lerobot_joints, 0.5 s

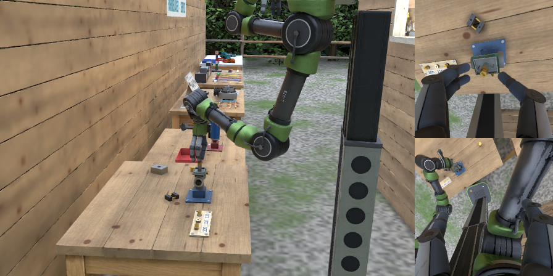R joints 32 88 137 -45 114 45, 248 -235 1581, 4 2 -100, -26 -97 -3, 126, tips 0 -75 146, 12 74 147, -12 74 147. L joints -26 11 103 30 -100 120, 473 -8 1020, 1 14 -99, -9 -99 -14, 49, tips 0 34 146, 12 -32 147, -12 -32 147. Torso joints 768. Base. Camera 50 1556 1544, 23 -94 -27, -97 -25 1
{"right_j1.pos": 31.9, "right_j2.pos": 87.7, "right_j3.pos": 137.1, "right_j4.pos": -44.9, "right_j5.pos": 114.0, "right_j6.pos": 45.4, "right_grip.pos": 100, "right_thumb_x.pos": 0.0, "right_thumb_y.pos": -74.9, "right_thumb_z.pos": 145.6, "right_index_x.pos": 11.5, "right_index_y.pos": 73.7, "right_index_z.pos": 146.7, "right_middle_x.pos": -11.5, "right_middle_y.pos": 73.7, "right_middle_z.pos": 146.7, "left_j1.pos": -25.6, "left_j2.pos": 11.0, "left_j3.pos": 102.7, "left_j4.pos": 30.3, "left_j5.pos": -99.8, "left_j6.pos": 119.5, "left_grip.pos": 39, "left_thumb_x.pos": 0.0, "left_thumb_y.pos": 34.2, "left_thumb_z.pos": 145.5, "left_index_x.pos": 11.5, "left_index_y.pos": -32.4, "left_index_z.pos": 146.9, "left_middle_x.pos": -11.5, "left_middle_y.pos": -32.1, "left_middle_z.pos": 146.8, "t1.pos": 767.9, "forward.pos": 0.0, "left.pos": 0.0, "turn_left.pos": 0.0}

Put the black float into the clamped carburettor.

{"right_j1.pos": 32.0, "right_j2.pos": 87.8, "right_j3.pos": 137.1, "right_j4.pos": -44.8, "right_j5.pos": 114.0, "right_j6.pos": 45.4, "right_grip.pos": 100, "right_thumb_x.pos": 0.0, "right_thumb_y.pos": -74.8, "right_thumb_z.pos": 145.6, "right_index_x.pos": 11.5, "right_index_y.pos": 73.6, "right_index_z.pos": 146.8, "right_middle_x.pos": -11.5, "right_middle_y.pos": 73.6, "right_middle_z.pos": 146.8, "left_j1.pos": -17.1, "left_j2.pos": 18.7, "left_j3.pos": 87.1, "left_j4.pos": 34.7, "left_j5.pos": -100.6, "left_j6.pos": 102.8, "left_grip.pos": 52, "left_thumb_x.pos": 0.0, "left_thumb_y.pos": 40.9, "left_thumb_z.pos": 145.3, "left_index_x.pos": 11.5, "left_index_y.pos": -40.1, "left_index_z.pos": 146.7, "left_middle_x.pos": -11.5, "left_middle_y.pos": -41.1, "left_middle_z.pos": 146.6, "t1.pos": 767.9, "forward.pos": 0.1, "left.pos": 0.1, "turn_left.pos": 0.0}
